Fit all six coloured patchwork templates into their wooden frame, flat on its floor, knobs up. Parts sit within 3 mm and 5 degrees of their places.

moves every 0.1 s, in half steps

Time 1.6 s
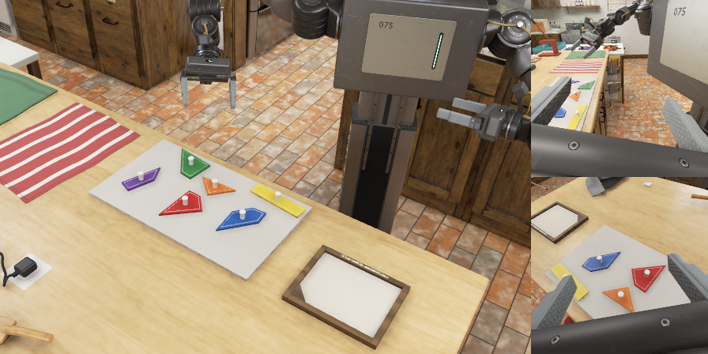C540 R470693552509550414403486481110e466637672 L608670523418507556556525579110e709700517

hold
R500496500 L500496500
R500484500e500484500 L500484500e500484500
R500468500e500466500 L500468500e500466500
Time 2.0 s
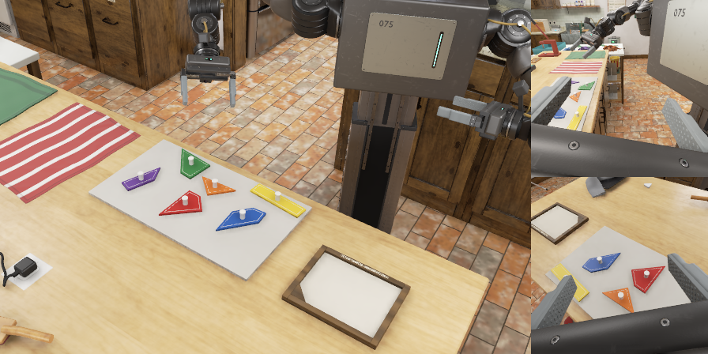C540 R470690552509550414403486481110e466636672 L608668523418507556556525579110e709699517

R501452501e500454500 L500452500e500454500
R501444501e501448501 L501444501e499450496
R500446500e501450501 L501446501e499452496
R500452500e500454500 L500452500e499454499
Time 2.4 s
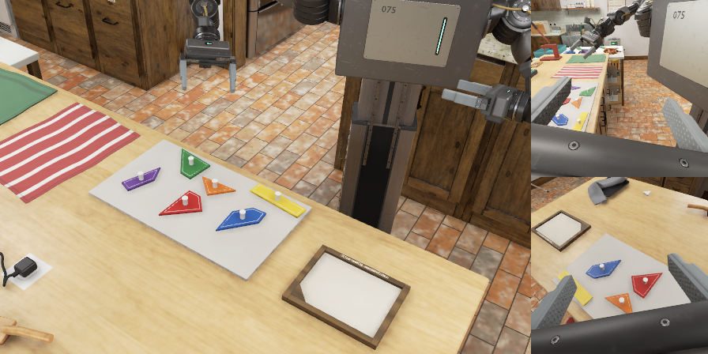C540 R471680552509550414403486481110e466626672 L608657523418507556556525579110e709689517

R500456500e500456500 L500456500e500456500
R500456500e500456500 L500456500e500456500
R500458500e500458500 L500460500e501458501
R500458500e500458500 L500458500e500458500
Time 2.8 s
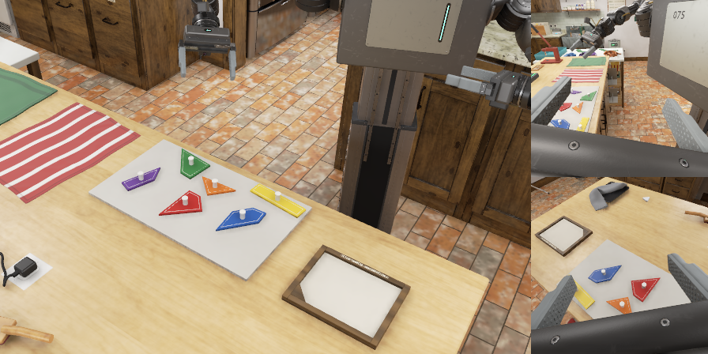C540 R471671552509550414403486481110e466617672 L608648523418507556556525579110e709680517

R500462500e499462499 L500462500e501460501
R500472500e496468499 L500472500e503464506
hold
hold
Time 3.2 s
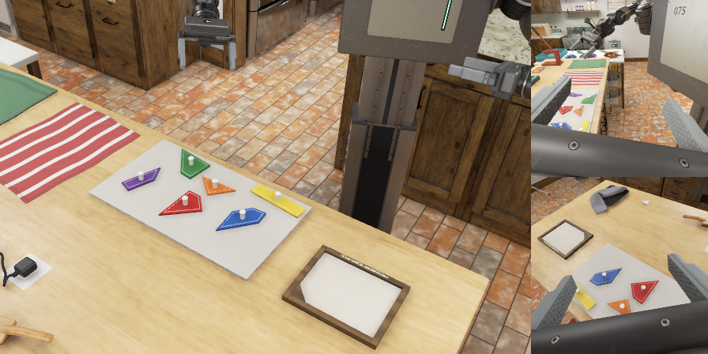C540 R470666552509550414403486481110e466611672 L608644523418507556556525579110e710673518

hold
hold
hold
R503500500500500500460
R506508497500494500460
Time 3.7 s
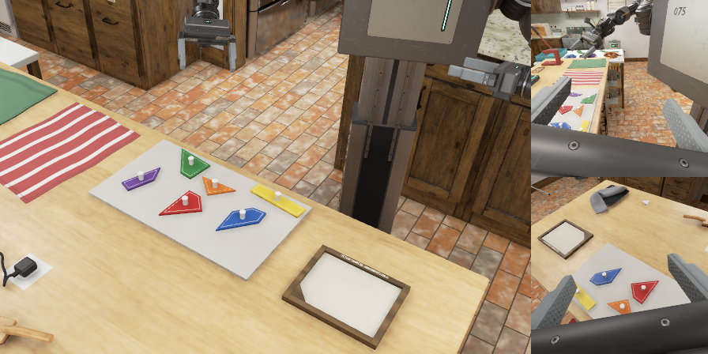C540 R471666552509550414403486481110e466611672 L608644523418507556556525579110e710674517

R513516493501488499460
R518528487504482499460
R524538484504478499460
R529548478504472499461
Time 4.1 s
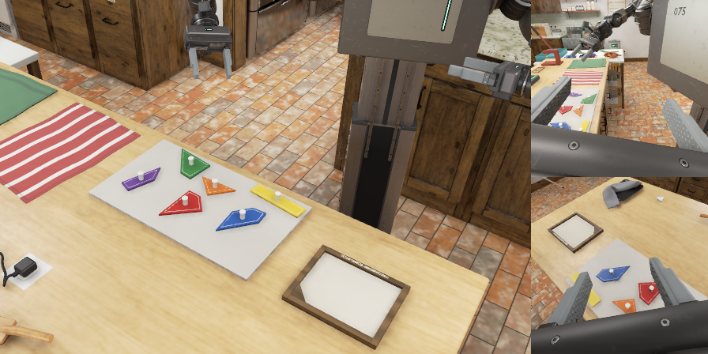C540 R474672550520551416406487470066e461613667 L608644523418507556556525579110e709674517

R538554475506466497500
R539558474507464498500
R538558475508464500500
R538558475507464501500
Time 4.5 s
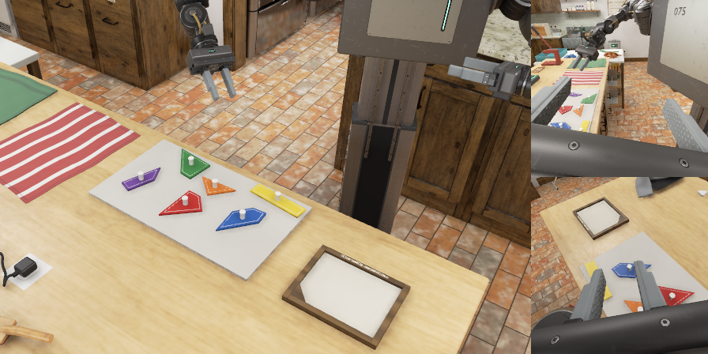C540 R482683544540554426416490447035e452618653 L608644523418507556556525579110e710674517

R539558477506464500500
R539558477506462500500
R539560477507462501500
R538558475507464501500
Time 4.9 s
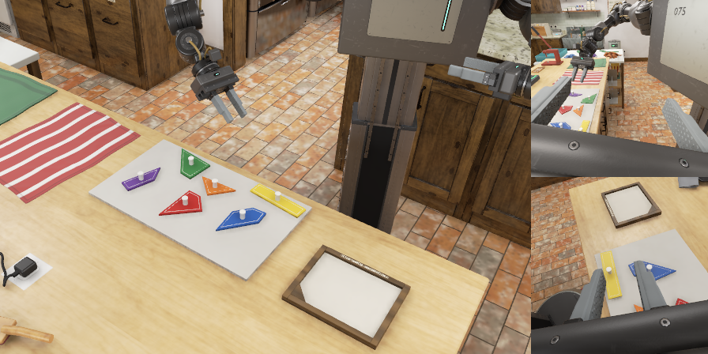C540 R490695540557557441433492426035e444624637 L608644523418507556556525579110e710674517

R539558474507464501500
R538558475509464503500
R538558478507464504500
R538558478506464503500
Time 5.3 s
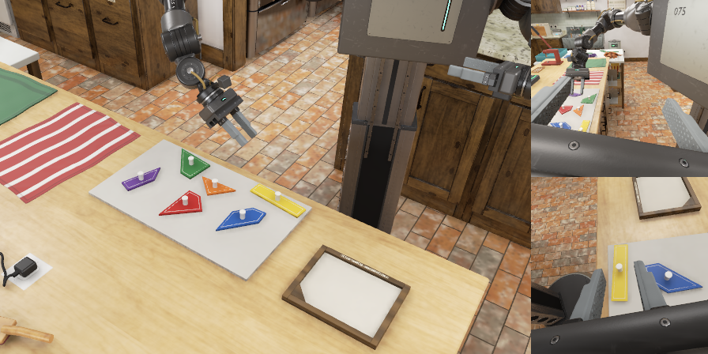C540 R498708535569561461454495411035e441633618 L608644523418507556556525579110e710674517

R539558477506464503500
R538558475506464506500
R535556476506464506500
R532552478506468506500e517528402
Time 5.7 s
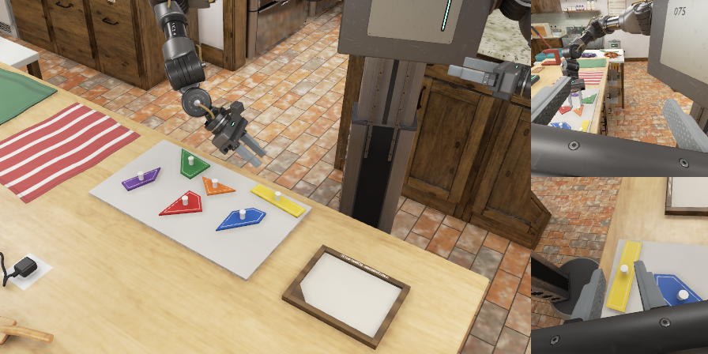C540 R505720530575564482478498402035e442642597 L608644523418507556556525579110e709674517

R528544483504472504500
R521530487501480504500
R514520494501486501500 L501498501
R507510498
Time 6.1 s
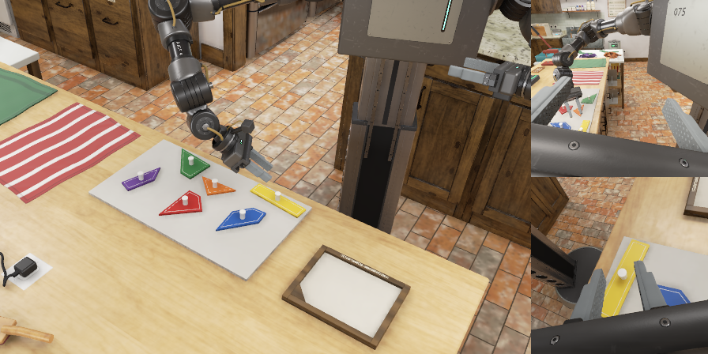C540 R510727527576565495494500400035e446645584 L608644523418507556556525579110e709674517

hold
R500500500
hold
hold
R501512501
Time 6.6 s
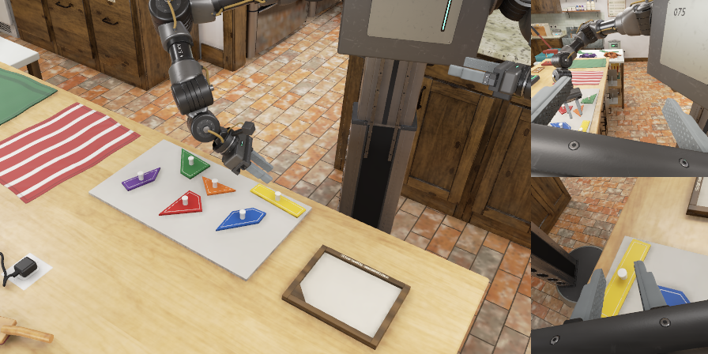C540 R510727527576565496495500400035e446646583 L608644523418507556556525579110e710674517

R506524503
R511538503500500503500
R516546501
R520550500
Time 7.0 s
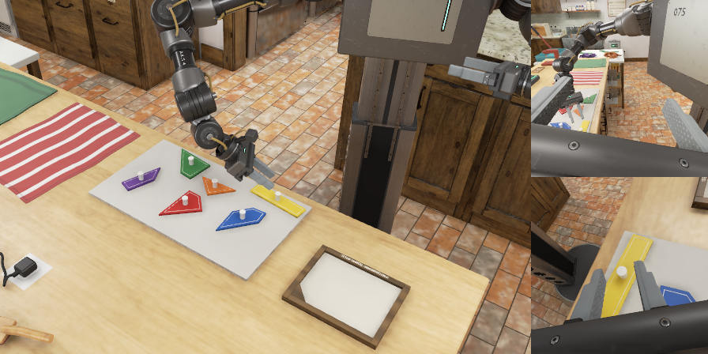C540 R512734527575566496495500400035e447649581 L608644523418507556556525579110e710674517

R523550500
R523544500
R520534500
R514524500
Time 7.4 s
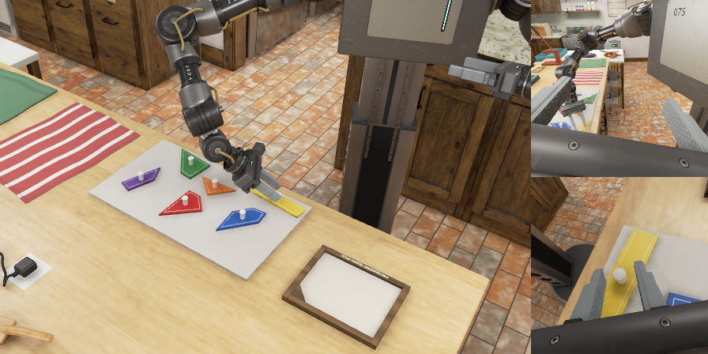C540 R517743527575566496495500400035e450655577 L608644523418507556556525579110e710674517

R510514501
hold
R503502500
hold
R500500500500500500465
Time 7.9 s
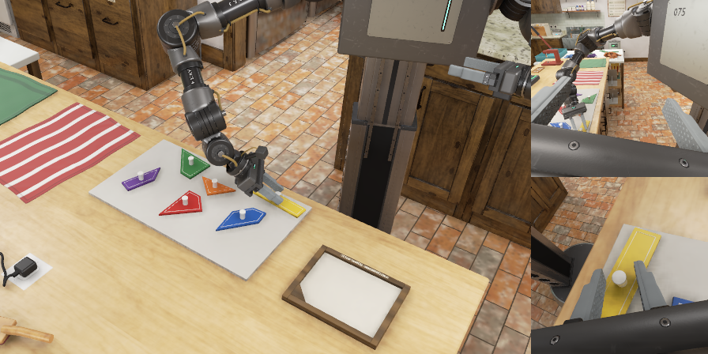C540 R518745527575566496495500400035e451657577 L608644523418507556556525579110e710674517

hold
hold
hold
hold
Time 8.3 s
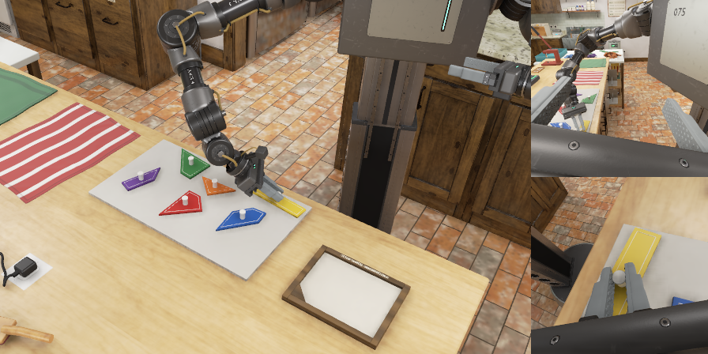C540 R518745527575566496495500400014e451657577 L608644523418507556556525579110e710674517

hold
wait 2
R500486500
R501472499
R506456491500504500500
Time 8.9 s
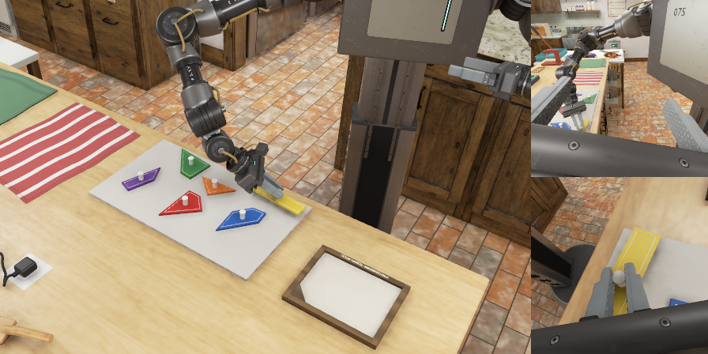C540 R518742527575566496495500400014e450655577 L608644523418507556556525579110e710674517

R513448481500510500500
R524450462499518499500
R535458442499526499500
R543474430501532499500
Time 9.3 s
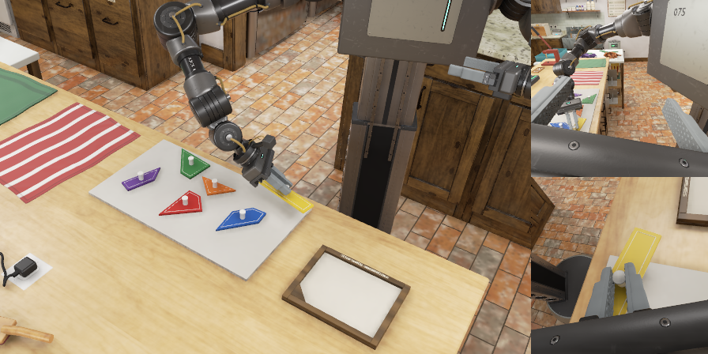C540 R523732518574566485480500402014e449653578 L608644523418507556556525579110e710674517

R546488424500536500500
R547496423500538500500
R547498423500538500500
R546500422500538500500
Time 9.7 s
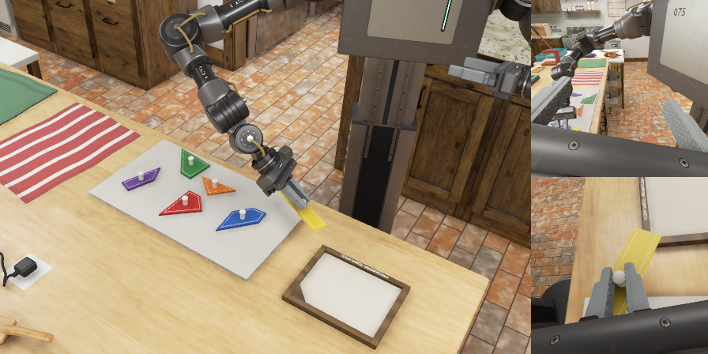C540 R533731502567566467456501410014e453658573 L608644523418507556556525579110e709674517

R547500420497538500500
R547500420499538501500
R547500420500538500500e542526449
R547500420500540500500e546524444
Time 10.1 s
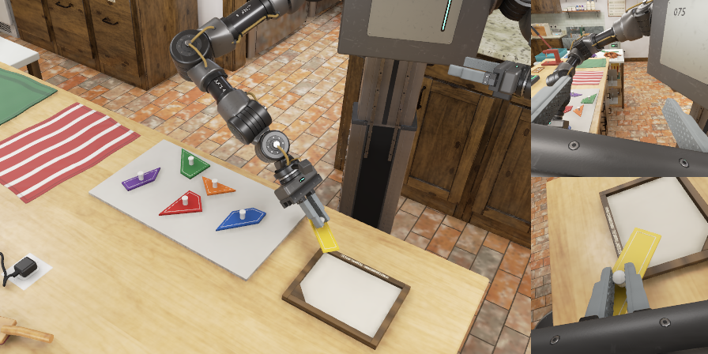C540 R543731486556566450434501425014e460664563 L608644523418507556556525579110e710674517

R546500422499540501500
R546500422499538501500
R546500422500538500500
R546500422500538500500
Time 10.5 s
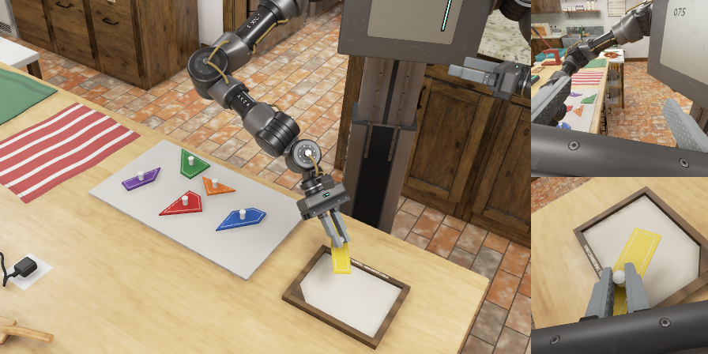C540 R552731469541566437416501446014e472669552 L608644523418507556556525579110e709674517

R546500424499538501500
R547500423499538501500
R546500422500538503500
R546502422501538501500
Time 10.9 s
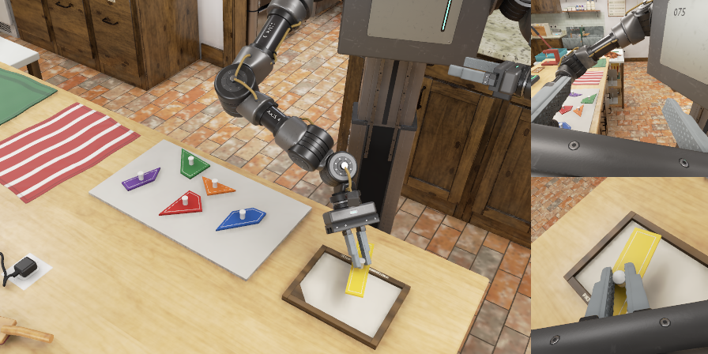C540 R561732453523566429405500470014e489674540 L608644523418507556556525579110e709674517

R544506426500538500500
R540516433499534501500
R532526447499528501500
R522532463499518501500
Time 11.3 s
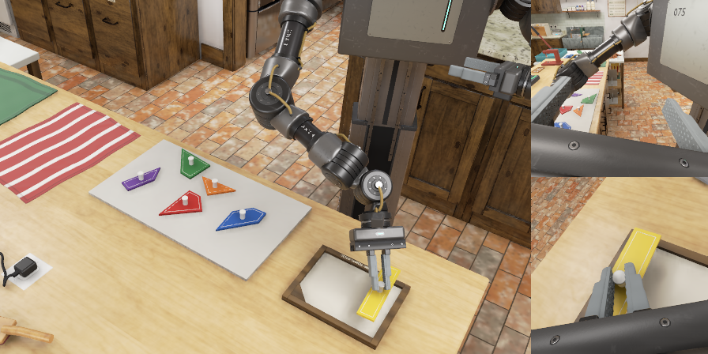C540 R569735440506566425400501492014e509677532 L608644523418507556556525579110e709674517

R511536480499510501500
R503530491501504501500
R501522499
R500510500500500500500
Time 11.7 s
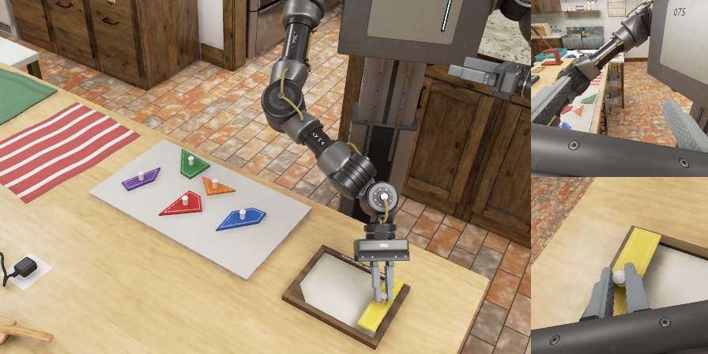C540 R570741439504566425400500495014e517678531 L608644523418507556556525579110e709674517

hold
hold
R499500501
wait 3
R500502500
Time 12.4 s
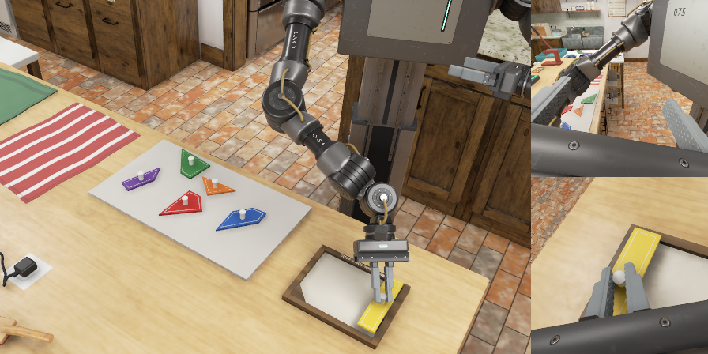C540 R570741439504566425400500495014e517679531 L608644523418507556556525579110e709674517

R499506501
R499510501500500503500
R497510500
R500510500
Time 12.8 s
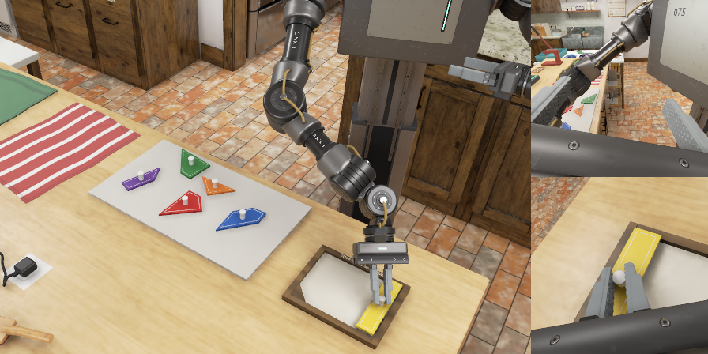C540 R570743439503566425400499495014e517679531 L608644523418507556556525579110e709674517

R500508500
R500508500
R500508500
R501508501
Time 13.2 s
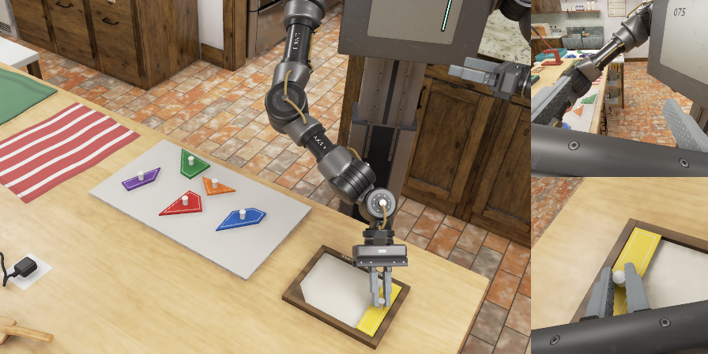C540 R570745439503566425400499495014e518680531 L608644523418507556556525579110e709674517

R501506501
R501506499
R501504499
hold
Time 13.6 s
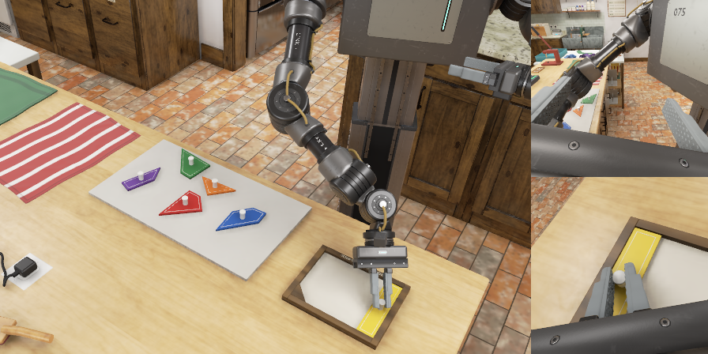C540 R570746438503566425400499495014e519680531 L608644523418507556556525579110e709674517

R500504500
hold
hold
R500500500500500500500
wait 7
R500500500500500500513
hold
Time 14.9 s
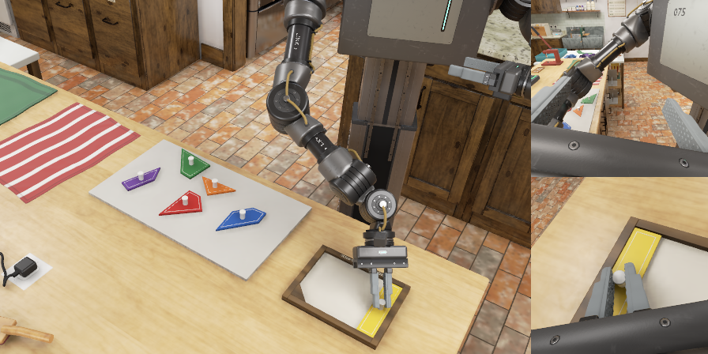C540 R570746438503566425400499495014e519680532 L608644523418507556556525579110e709674517

hold
hold
hold
hold
R500496503
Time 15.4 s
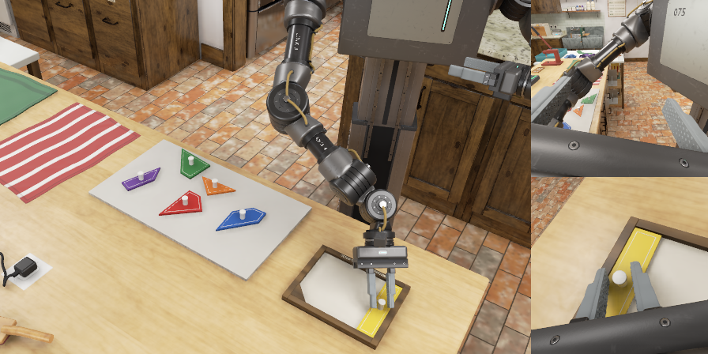C540 R570746438503566425400499495027e519680532 L608644523418507556556525579110e709674517

R500484506
R497470511501500501500
R490454521
R479444536500496500509
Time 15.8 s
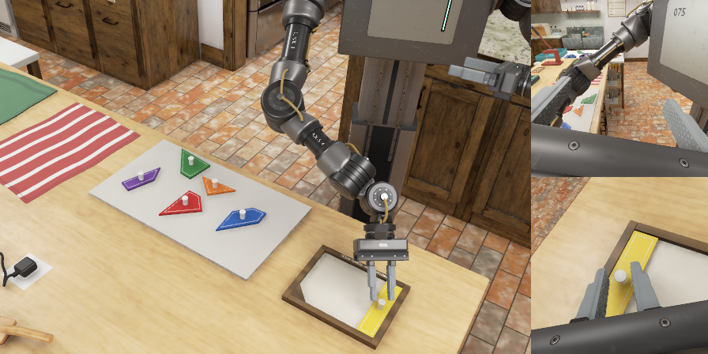C540 R570740441503566425400499495027e515679532 L608644523418507556556525579110e709674517

R460448556500492500500
R441462571500488500500
R427480580500486500500
R422492580501484499500
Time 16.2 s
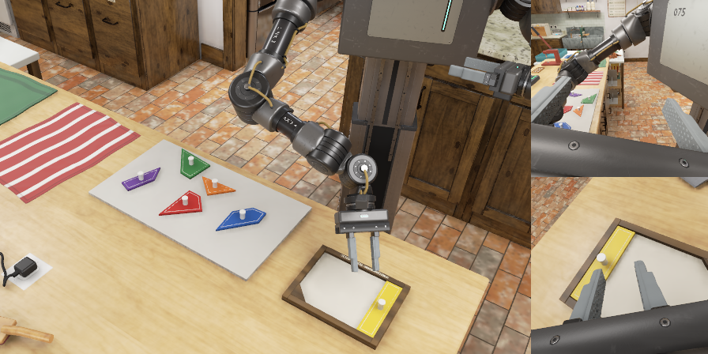C540 R559732454508566425401499488036e494677539 L608644523418507556556525579110e710674517

R423500582501484499500
R422502583500484500500
R423504582500484500500
R423502582500484500500
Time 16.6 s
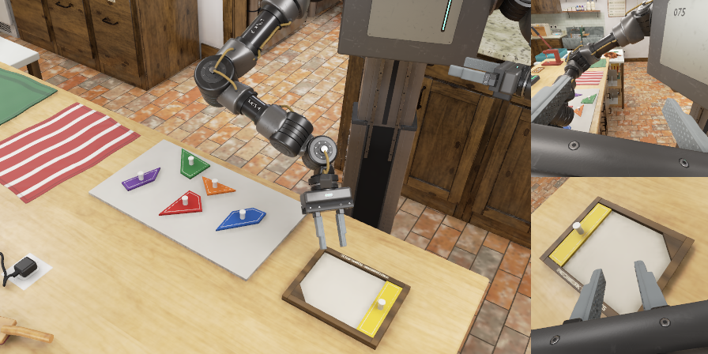C540 R543732470516566427403499477036e474673553 L608644523418507556556525579110e710674517

R425502580500484500500
R422502580500484500500
R422502580501484499500
R425500580501484499500
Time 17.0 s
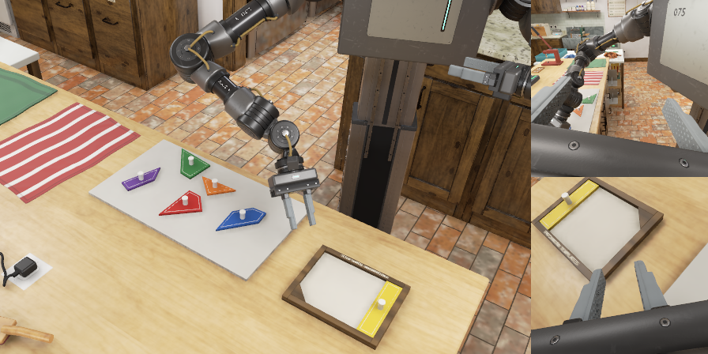C540 R528732487524566429406499466036e458668571 L608644523418507556556525579110e710674517

R423500582500484500500
R425500580499484499500
R423500579499486499500
R422500580500486500500
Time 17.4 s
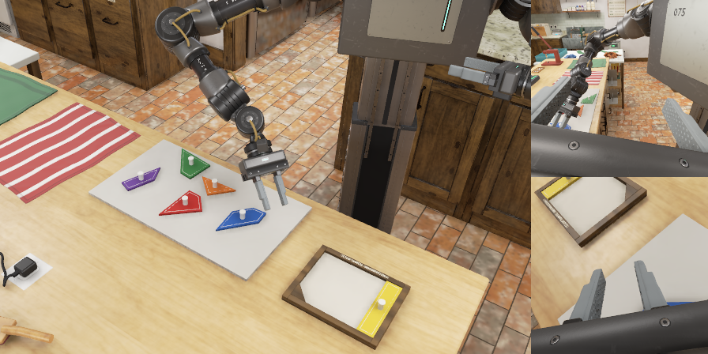C540 R512732503532566432410499457036e447659591 L608644523418507556556525579110e710674517

R422500580500484500500
R425502580500484500500
R423502579500484500500
R423502582501484499500
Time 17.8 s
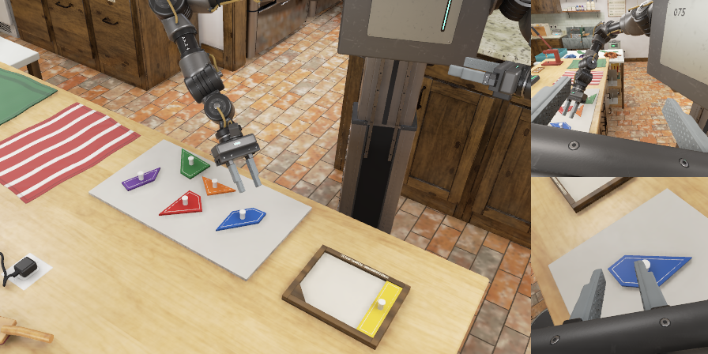C540 R496732520539566436415499447036e442647607 L608644523418507556556525579110e710674517

R425500580501484499500
R422500580500486500500
R423500579500484500500
R423500582500484500500
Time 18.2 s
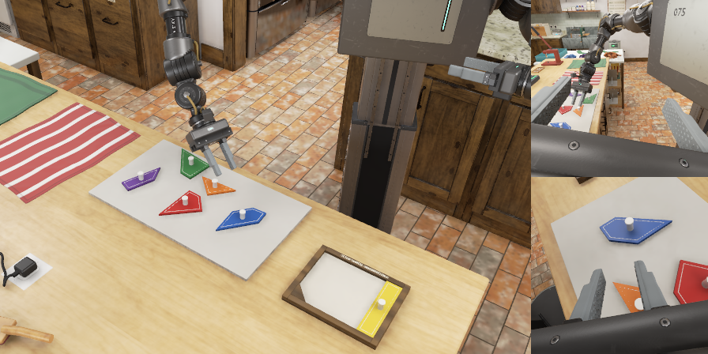C540 R480732536546566441422499438036e441637619 L608644523418507556556525579110e709674517

R425500580500484500500
R425500580500486500500
R422502580500486500500
R425502577499484499500
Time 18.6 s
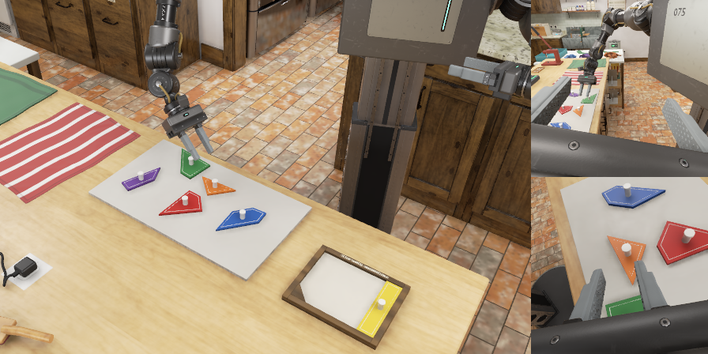C540 R464732553552566446429499430036e442630625 L608644523418507556556525579110e710674517

R433502569501486499500
R446500559501488499500
R461500543500492500500
R473500527500494500500
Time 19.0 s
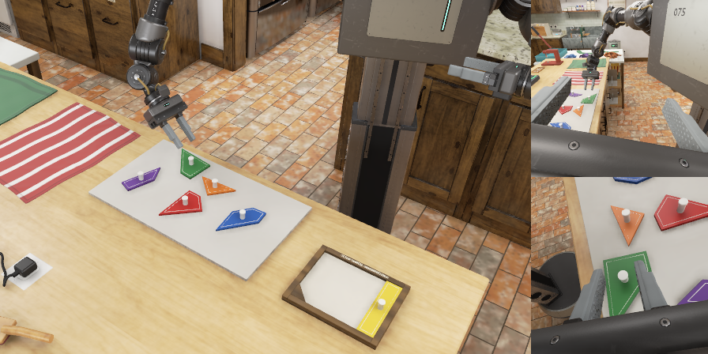C540 R452732566557565451435500424036e442629626 L608644523418507556556525579110e709674517

R487500513
hold
hold
R501502499
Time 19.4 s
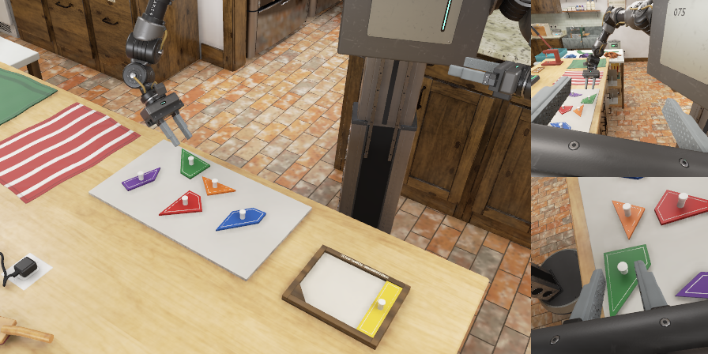C540 R450732567558566452436500423036e442629626 L608644523418507556556525579110e709674517

R504510496
R510522493
R517536486
R522546480
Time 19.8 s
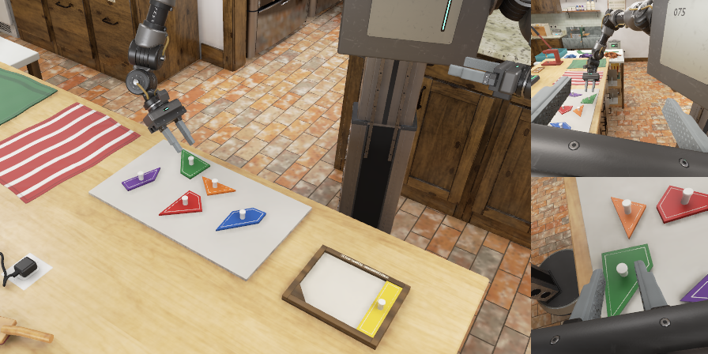C540 R453737565558566452436500423036e442632624 L608644523418507556556525579110e709674517

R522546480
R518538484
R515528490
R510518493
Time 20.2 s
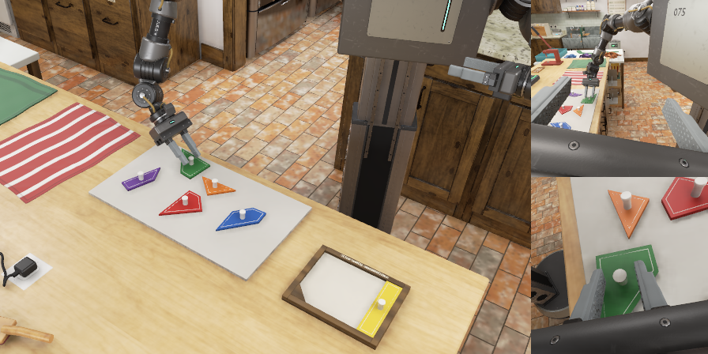C540 R456745562558565452436500423036e442639620 L608644523418507556556525579110e709674517

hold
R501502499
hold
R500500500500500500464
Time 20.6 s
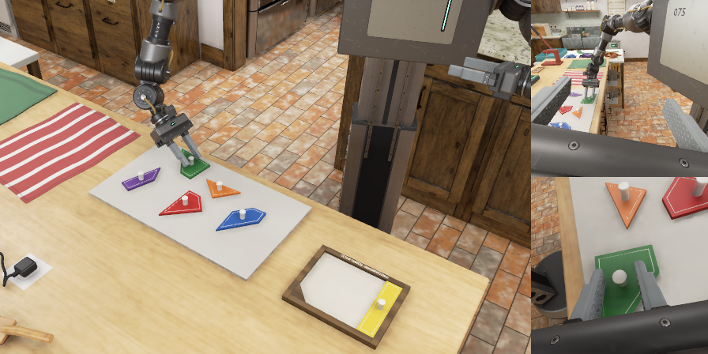C540 R457745562558566452436500423036e442640620 L608644523418507556556525579110e709674517

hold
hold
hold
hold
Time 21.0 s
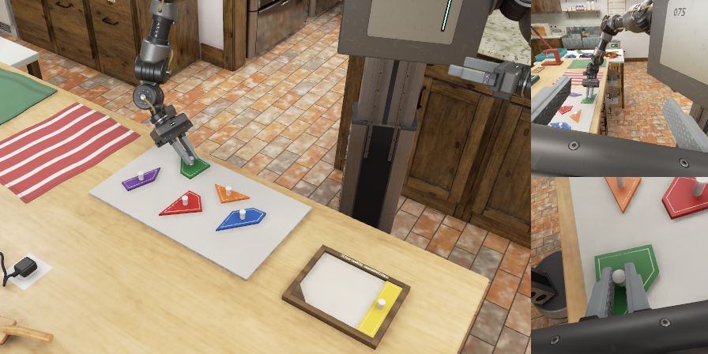C540 R456745562558566452436500423014e442640620 L608644523418507556556525579110e709674517

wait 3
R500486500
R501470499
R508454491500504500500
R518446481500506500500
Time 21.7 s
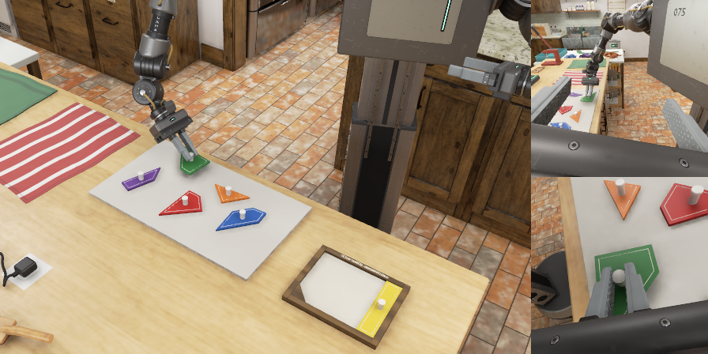C540 R457740561557566451435500424014e442636622 L608644523418507556556525579110e709674517

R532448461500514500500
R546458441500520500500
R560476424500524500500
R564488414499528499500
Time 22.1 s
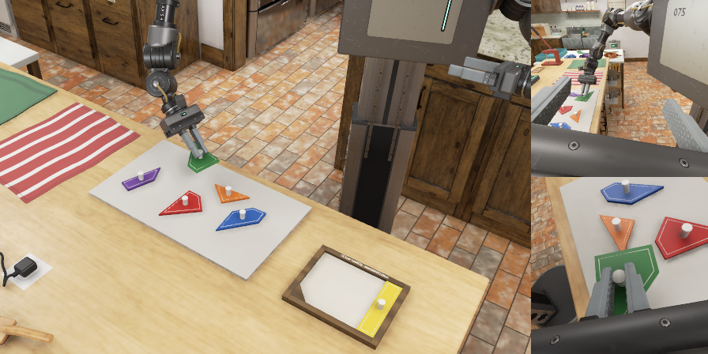C540 R466732550551566444426500433014e442631624 L608644523418507556556525579110e709674517

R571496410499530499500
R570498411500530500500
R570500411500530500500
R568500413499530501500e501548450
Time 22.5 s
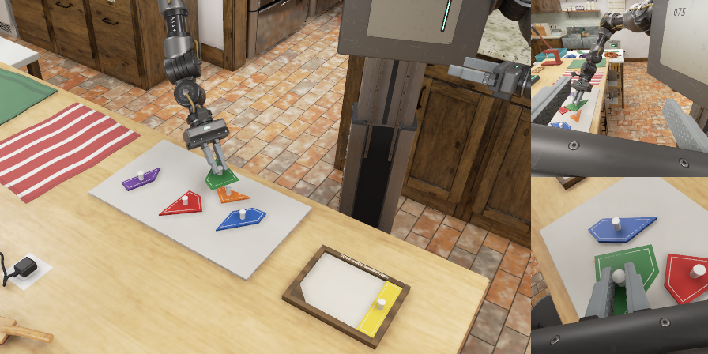C540 R480732532538566435414500450014e441639618 L608644523418507556556525579110e709674517

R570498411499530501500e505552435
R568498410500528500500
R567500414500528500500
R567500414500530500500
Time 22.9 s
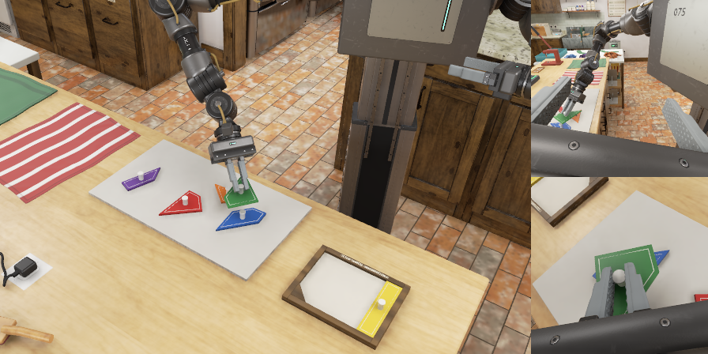C540 R494732514524565428405500468014e443650604 L608644523418507556556525579110e709674517

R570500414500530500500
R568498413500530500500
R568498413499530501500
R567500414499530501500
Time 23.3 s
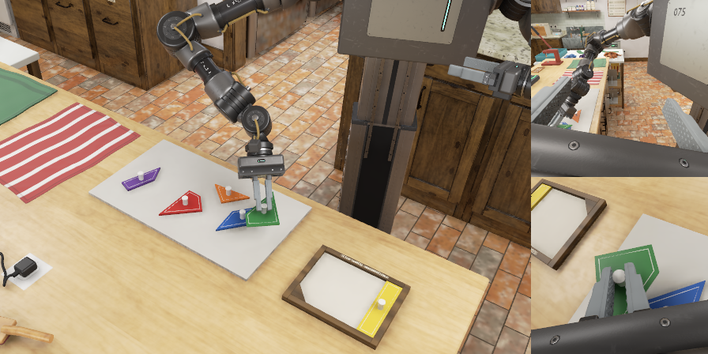C540 R508731496508565425401500489014e451664585 L608644523418507556556525579110e709674517

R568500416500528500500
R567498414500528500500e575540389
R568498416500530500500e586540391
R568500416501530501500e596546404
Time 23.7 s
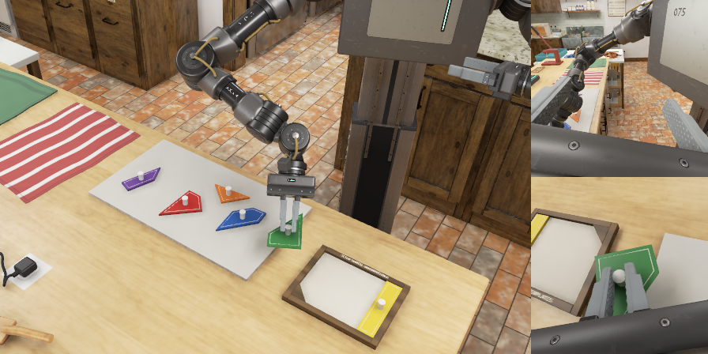C540 R522732478493565424400500510014e466673563 L608644523418507556556525579110e709674517

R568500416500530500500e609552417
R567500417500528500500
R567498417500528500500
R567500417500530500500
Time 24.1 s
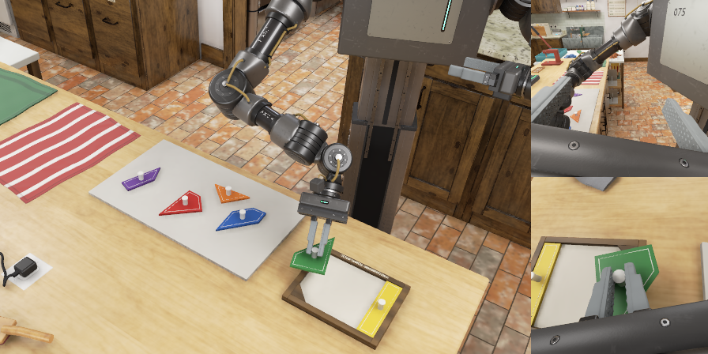C540 R536732461478565428405500530014e489682547 L608644523418507556556525579110e709674517

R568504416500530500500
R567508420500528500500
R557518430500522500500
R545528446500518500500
